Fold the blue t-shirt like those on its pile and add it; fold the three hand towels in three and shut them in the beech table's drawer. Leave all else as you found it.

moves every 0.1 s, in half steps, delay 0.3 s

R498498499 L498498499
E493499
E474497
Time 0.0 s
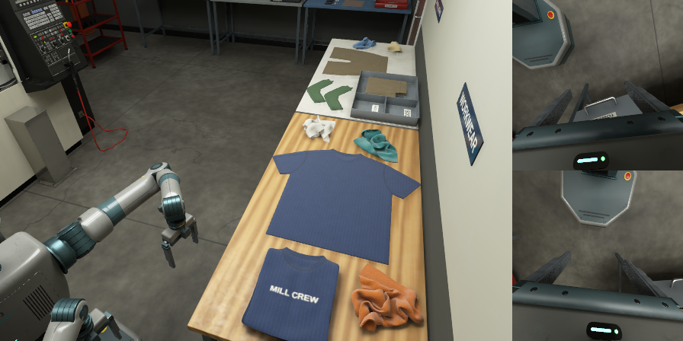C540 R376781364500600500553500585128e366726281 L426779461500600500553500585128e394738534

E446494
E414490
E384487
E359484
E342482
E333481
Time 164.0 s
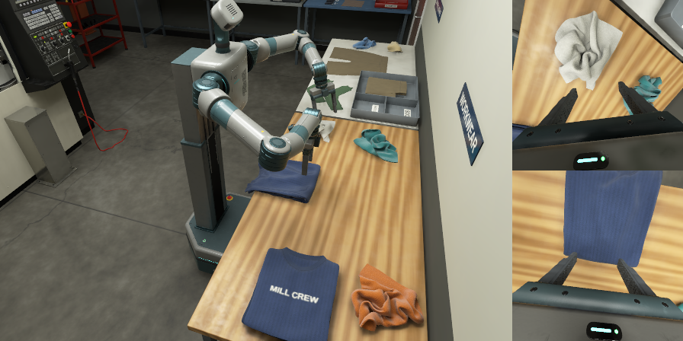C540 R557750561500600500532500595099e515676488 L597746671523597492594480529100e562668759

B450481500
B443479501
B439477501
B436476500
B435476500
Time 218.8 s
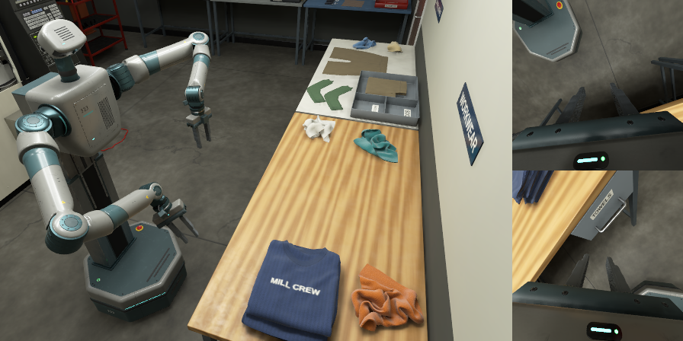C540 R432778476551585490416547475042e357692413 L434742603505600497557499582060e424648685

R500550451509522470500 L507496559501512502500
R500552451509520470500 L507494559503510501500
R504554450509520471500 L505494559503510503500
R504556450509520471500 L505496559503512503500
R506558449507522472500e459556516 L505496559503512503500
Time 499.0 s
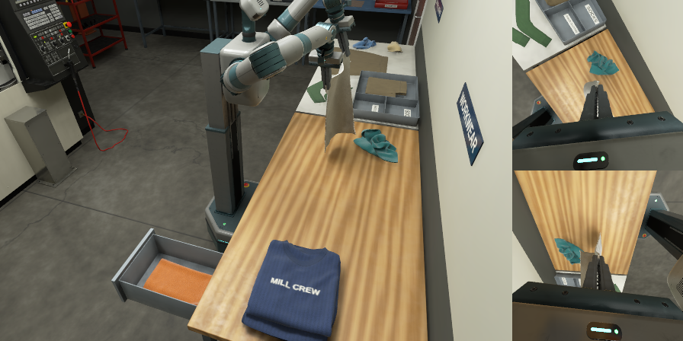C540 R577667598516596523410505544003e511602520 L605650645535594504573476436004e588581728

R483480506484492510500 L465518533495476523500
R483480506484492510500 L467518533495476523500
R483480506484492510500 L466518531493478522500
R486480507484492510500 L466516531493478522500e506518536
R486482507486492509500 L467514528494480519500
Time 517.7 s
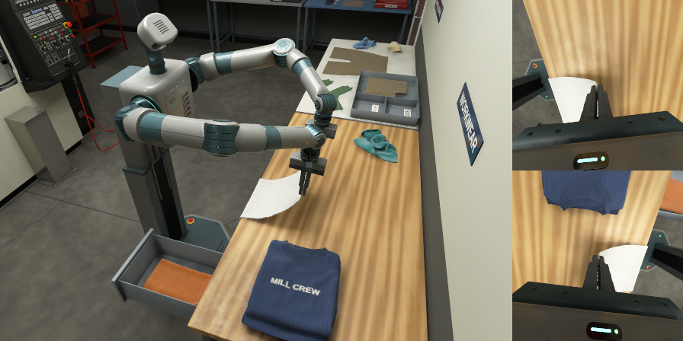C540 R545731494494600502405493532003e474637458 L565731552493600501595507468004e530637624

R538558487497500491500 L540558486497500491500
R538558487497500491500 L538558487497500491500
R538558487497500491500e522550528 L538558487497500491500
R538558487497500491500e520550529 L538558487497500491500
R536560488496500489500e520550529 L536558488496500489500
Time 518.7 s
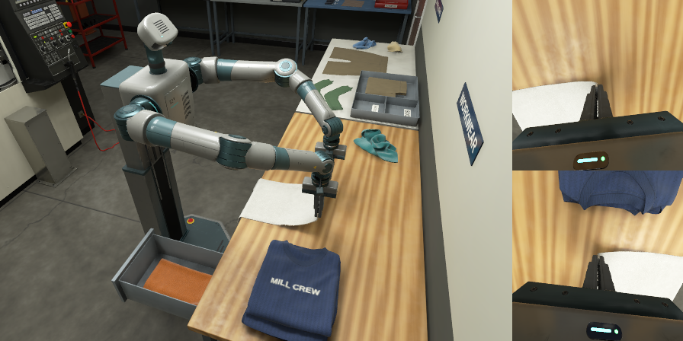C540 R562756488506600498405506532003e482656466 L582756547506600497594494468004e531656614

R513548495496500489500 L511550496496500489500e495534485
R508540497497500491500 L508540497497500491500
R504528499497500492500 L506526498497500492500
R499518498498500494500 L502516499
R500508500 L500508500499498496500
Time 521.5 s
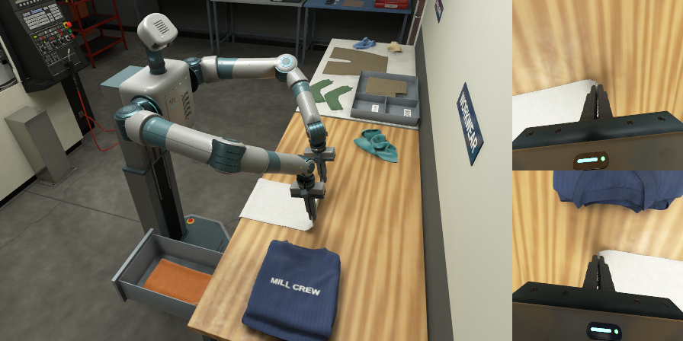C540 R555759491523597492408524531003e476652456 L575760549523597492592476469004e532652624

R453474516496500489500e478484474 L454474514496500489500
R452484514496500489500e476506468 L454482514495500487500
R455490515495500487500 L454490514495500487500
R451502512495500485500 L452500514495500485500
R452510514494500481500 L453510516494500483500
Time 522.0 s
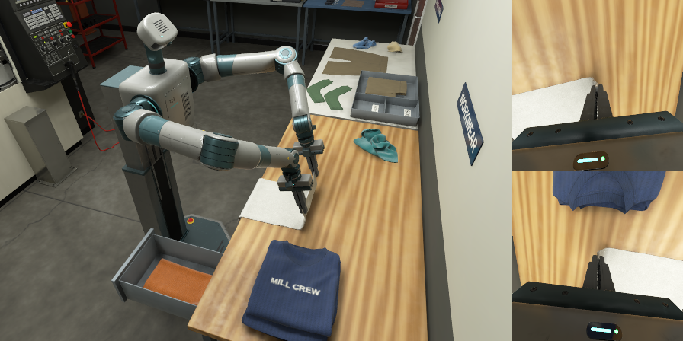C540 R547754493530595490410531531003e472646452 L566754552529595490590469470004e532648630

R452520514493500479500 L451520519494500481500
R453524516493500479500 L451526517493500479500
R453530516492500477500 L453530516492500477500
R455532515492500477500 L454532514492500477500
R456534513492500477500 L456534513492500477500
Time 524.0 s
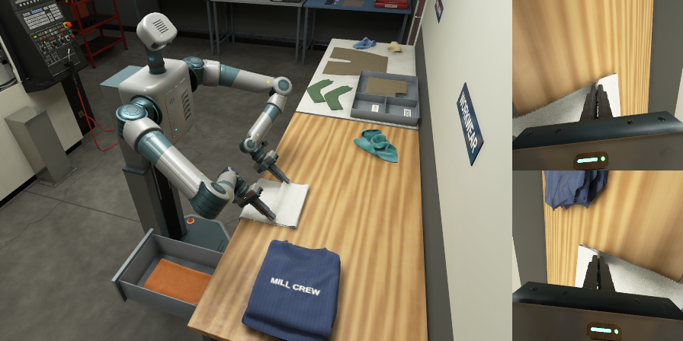C540 R517774503570567476437574522003e462689445 L536775561570567476564426479004e528689640

R498498501500500500510 L498498501500500500503
R498498501500500500504
R500496500500500500497 L500496500500500500504
hold
R502494499500500500508 L502494499499500498507
L502494499
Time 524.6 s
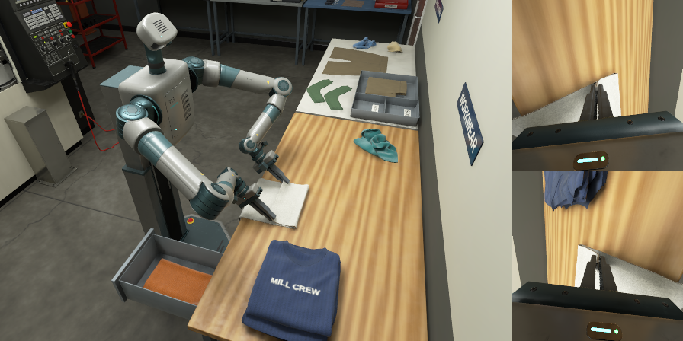C540 R517775503570567476437574522005e462689445 L536775561570567476564426479007e528689640

R500492500499498498506 L502492499499500498506
R499492498 L500492500500500500500
R497492499500498500503 L498490501500500500503
R494492500500500500500 L494490502
R489492504 L489492504
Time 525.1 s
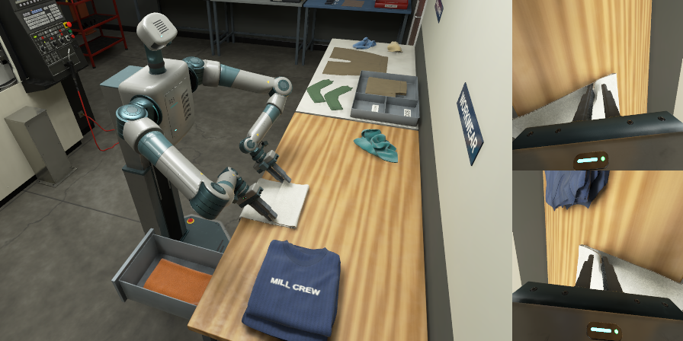C540 R517774503571567476437574521020e462688445 L537774561571567476563425479020e528688640

R479492507 L479492507
R472490510 L472492510
R466490512 L466490512
R464490512500500500508 L464490512500500500508
R464488512499500498500 L464488512499500498500e499506496
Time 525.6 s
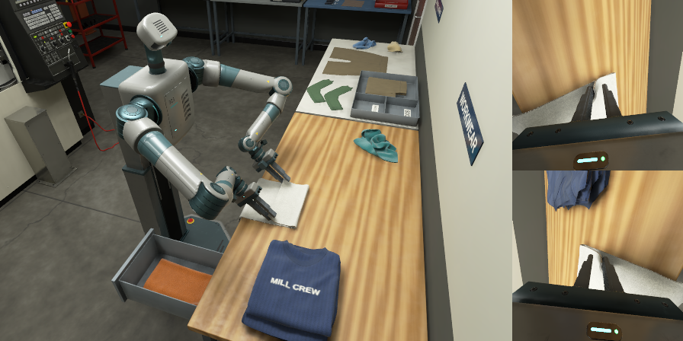C540 R516772503571567477437574521023e461688444 L535772561571567476563426479023e528688640

R466486512499500498508 L464486512499500498515
R466484512499500496500e504506507 L464484512499500496500
R464484512499500496508 L464484512499500496508
R462482513 L464484512499500496500
R462482513499500496511 L464482512499500496511
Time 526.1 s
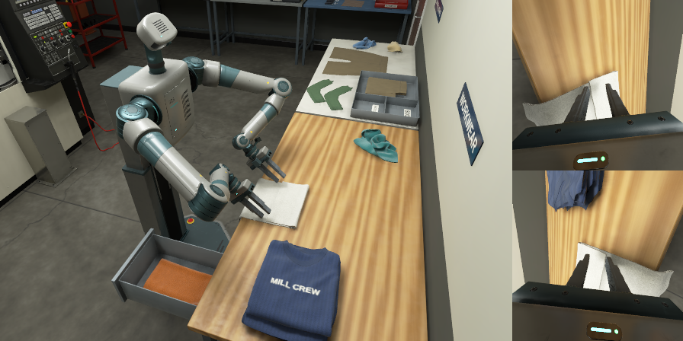C540 R508770506571566477437575521039e460690444 L527770564571566476563425479040e527690640

R464484512499500496500 L463482510499500496500
R464486512498500494512 L464484512498500494511e495514487
R466486512 L464486512
R468488511496500495507 L468488511499500496508
R472490510 L472490510499498496500
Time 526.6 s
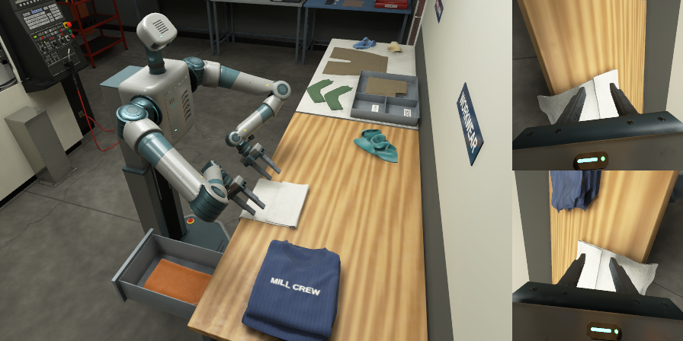C540 R501767508573564476439577520069e461693445 L521767566572564475561423480069e527693640

R477492508499500496503 L477492508
R483492506 L483494506e494518500
Re494512500 L489496504501500497500e494516506
hold
L498498501499500498503
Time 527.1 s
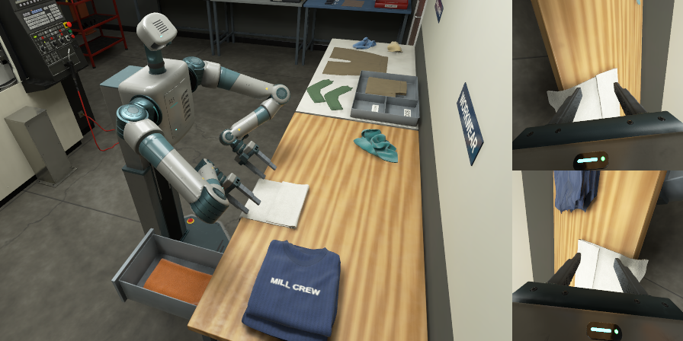C540 R495765510575562476441579519080e461697448 L515765568574562475559421481078e526696637

hold
L498498501500500500500
L498498501
hold
hold
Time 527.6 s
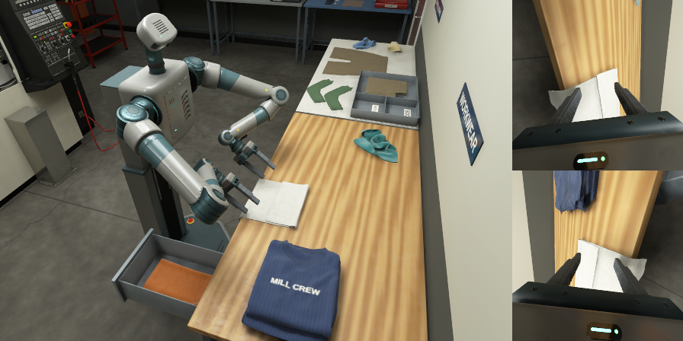C540 R494765510575562476442579519080e460698448 L514765569575561475558421481081e525699638

hold
B499500500
B491500500
B476500500
B460499500
B450499500
B447499500
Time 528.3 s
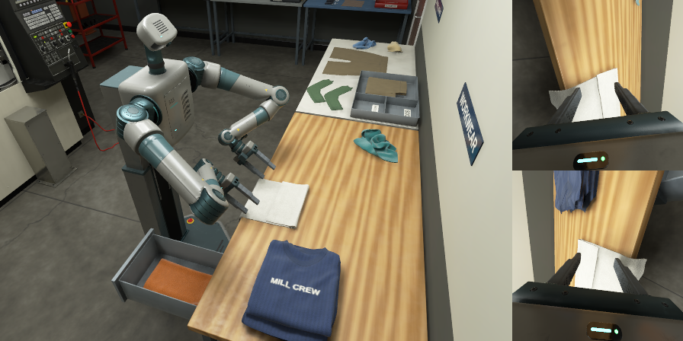C540 R494765510575562476441579520080e459698448 L514765569575562475559421480081e524699638

B452500500
B464500500
B481500500
hold
hold
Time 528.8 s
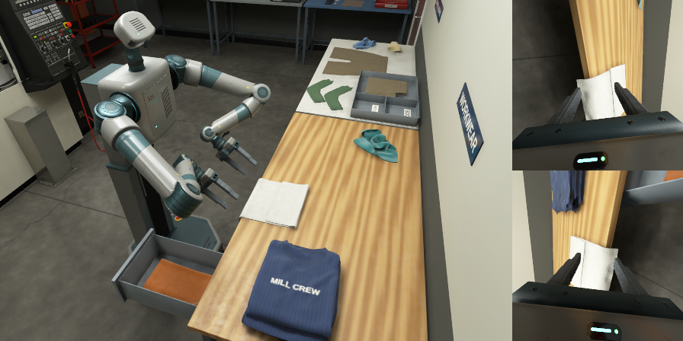C540 R470764518575561476442579519080e437698455 L489764577575561475558421480081e501699645

hold
hold
hold
hold
hold
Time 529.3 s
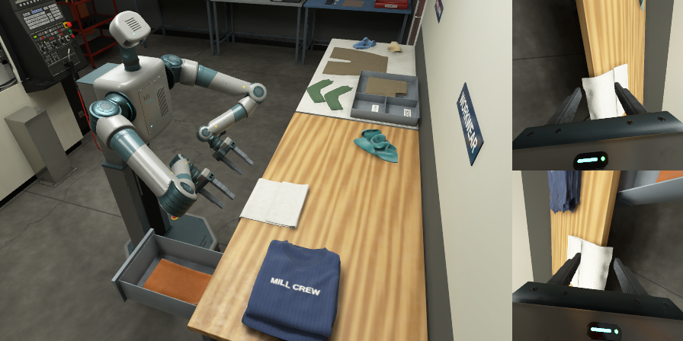C540 R468765519575562476441579520080e432698457 L487765577575562475559421480081e497699647

hold
hold
hold
hold
R498500501499500498500e492506496 L498500501499500498500e498506507
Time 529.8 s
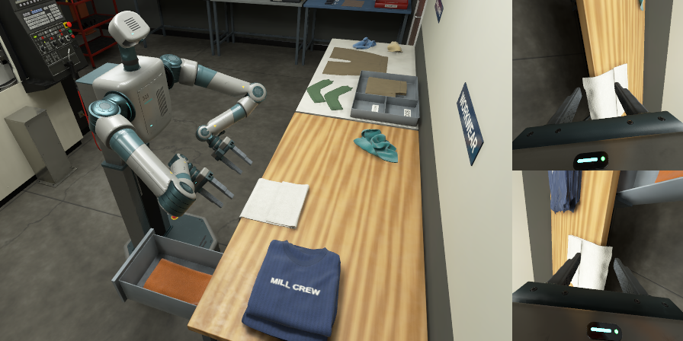C540 R467765519575562476442579519080e432698457 L486765578575562475558421480081e497699647

R498504501499500498506e486516496 L498504501499500498505e492516513
R500508500498500494500e480528496 L500508500498500494500e486528515
R501512502497500492508e478536499 L500514500497500492508e484534516
R501518502496500489500e478542503 L500518500496500489500e481540513
R503522501495500487506e477544506 L502522499495500487506e479542513
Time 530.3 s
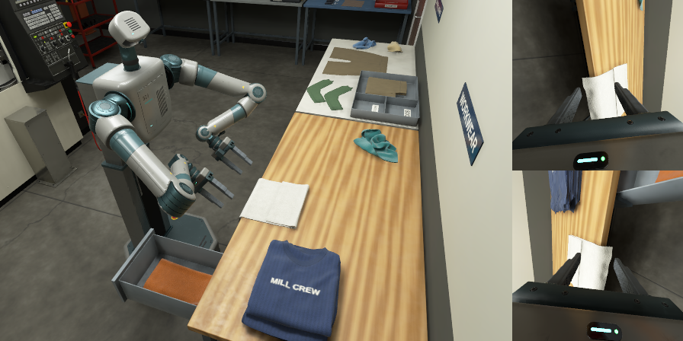C540 R467765519575561476442579519084e431699457 L486765578575561475558421481084e496700648

R503526501495500487500e475544506 L502524499495500487500e477544512
R504526499495500487505e473544507 L502526499495500487505e475542513
R504526499495500487500e472542505 L502526499495500487500e475542513
R504526499495500487505e472542505 L504528499495500487504e475540513
R504528499495500487500e472540505 L504528499495500487500e475538513
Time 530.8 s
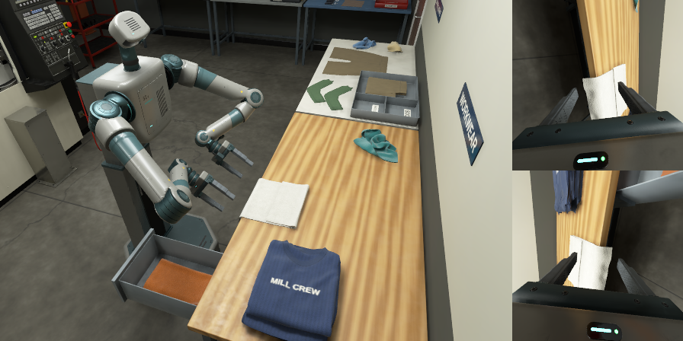C540 R467769519579555474448584517098e427708457 L487769577579555474552416483098e492708650

R504528499495500487503e472538505 L504528499495500487504e473536513
R504528499495500487500e472534505 L506526498495502487500e475534515
R504524499496500489500e472532503 L506524498496502489500e475532515
R504518499e473526501 L503518497e478526516
R502512499498500494500e476520498 L501512497498500494500e482522515
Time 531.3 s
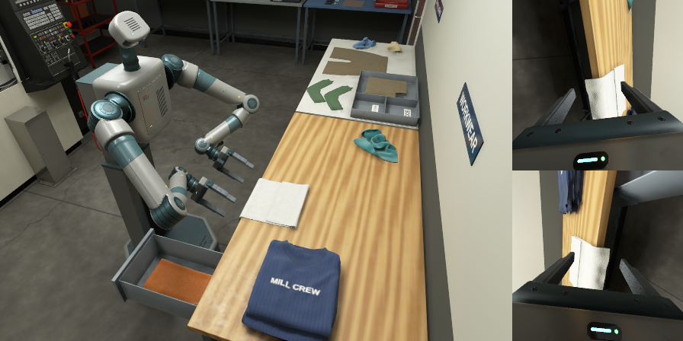C540 R469775519584546472456589515111e421716459 L488775577584546472544411485111e487717653

R500506500e484512497
hold
hold
hold
hold
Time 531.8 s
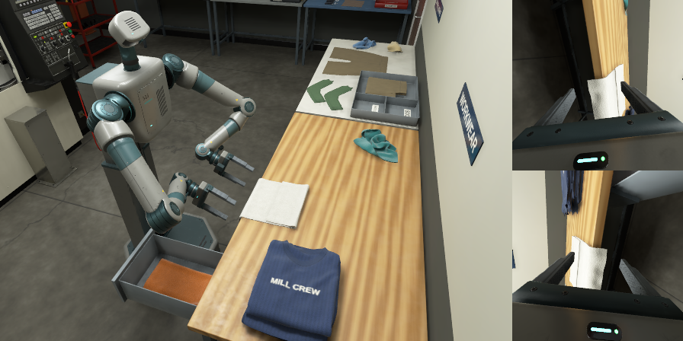C540 R469779519586541471461591513111e416722459 L489779576587541471538409487111e482723656

R502500499e492502496 L502500499e497502510
R504502499500500500503e485506494 L504502499500500500503e493506515
R511506494e480508492 L509506497e489508518
R515510493e480508490 L516508497e489508518
R524512490e475510489 L525512492e487510523
R528514490500498500504e473512488 L530514490498500501503e485512524
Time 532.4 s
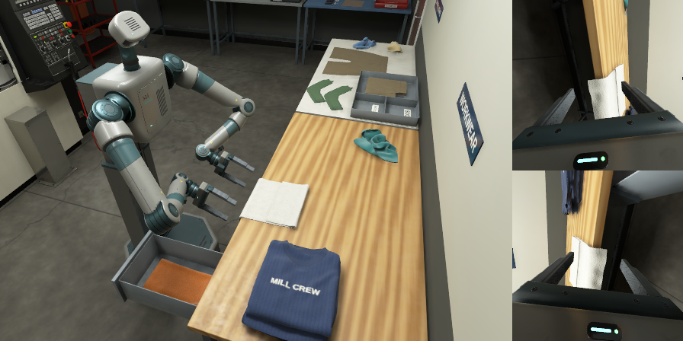C540 R470780518586541471461591513114e413723459 L490780576587541471538409487114e481724657

R533512487 L534512488e491506518
R535510486 L536510488
R540506486 L540506486
R544502485502500499500 L544502485
R545498485 L545500485
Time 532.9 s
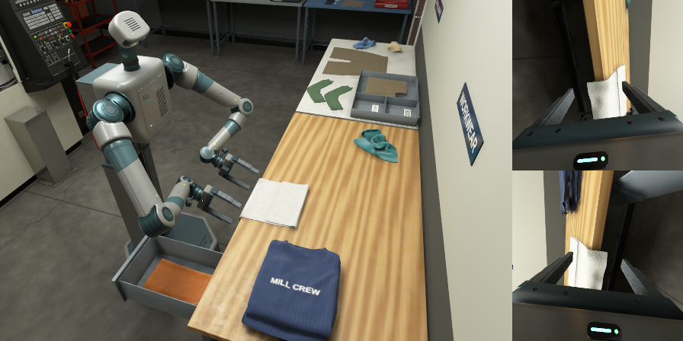C540 R476782516587541471461591512118e409725457 L495782574587541471539409487117e479726661

R547498484 L545498485
R542498486 L542496486
R534498488500500500496 L534496488500502500497e515482493
R519494494 L521494493
R508492497500500500494 L508492497500500500494
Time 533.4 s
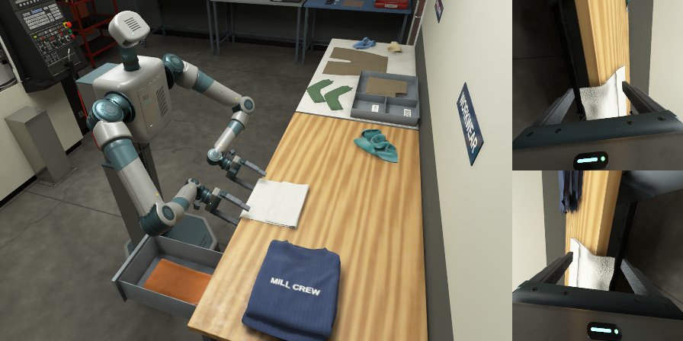C540 R486783513587541471462591513118e411723456 L505783571587541471539409488117e480724661

R496486501 L496488501
R491484503500500500494 L489484504500500500495
R487482505e505492496 L487482505
R487482505500500500492 L487482505500500500491
R485484505 L485484505
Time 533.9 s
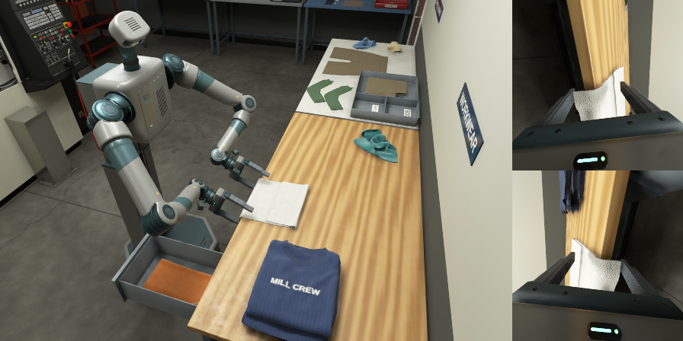C540 R489782512587541471461591513103e412721455 L508782570587541471539409487103e482721660

R483488506500500500491 L483488506500500500491
R481492506 L483490506
R483492506500500500488 L483492506500500500489
R487492505 L487492505
R489492504500500500489 L489492504500500500488
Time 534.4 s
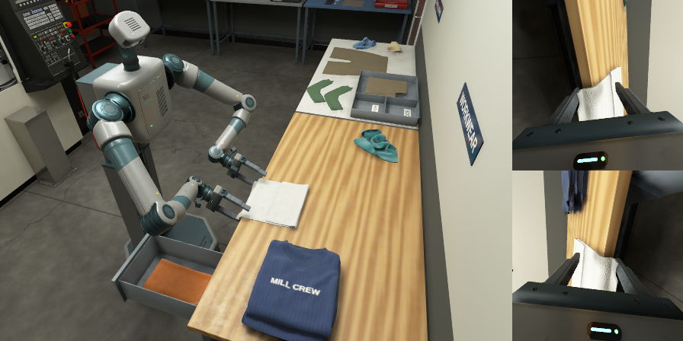C540 R486779513587541471461591513086e412720455 L505779571586541471539409487085e482721661

R491492503 L491492503
R491492503499500498488 L491492503500500500489
R492494503 L492494503
R492494503500500500490 L492494503499500498489
R494494502500500500500
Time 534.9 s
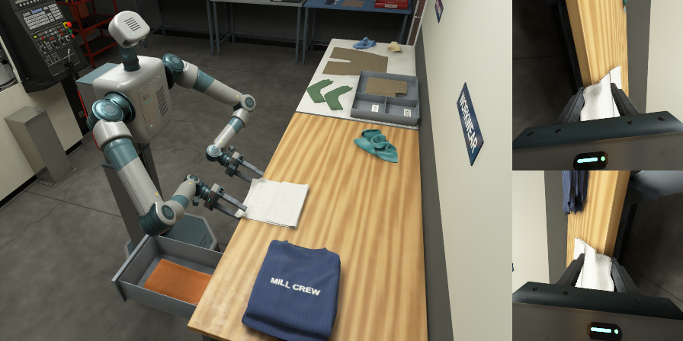C540 R484778513587541472461591513051e412720454 L503778572586541471539409487052e482721662

R494494502500500500489 L492496503500500500489
R494496502
R492498503500500500489 L492496503500500500490
R492500503 L492498503
R492502503500500500491 L492502503500500500493
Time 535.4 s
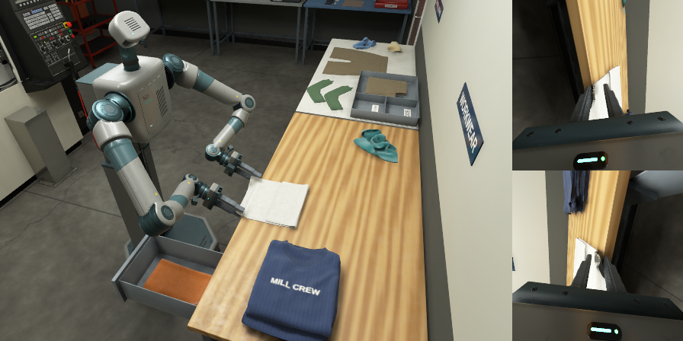C540 R483777514587541471461591513030e411721454 L502777572586541471539409487029e482722662

R494504502500500500494 L494506502
R494506502 L494508502500500500497e502500493
R496506501500500500497
R496504501 L496504501
R496502501
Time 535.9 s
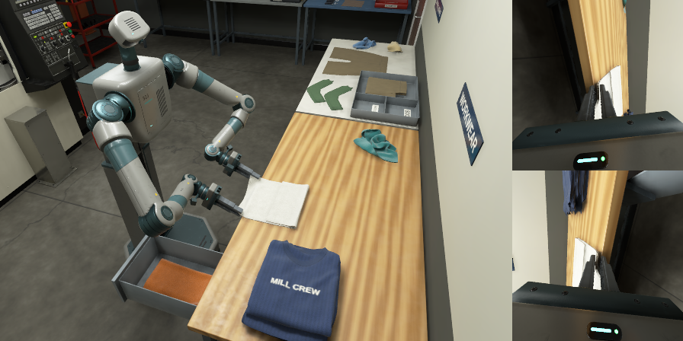C540 R481778514587541471461591513013e411721455 L501778572586541471539409487008e481722662

hold
hold
R498498501499500498495 L498498501500500500495
hold
hold
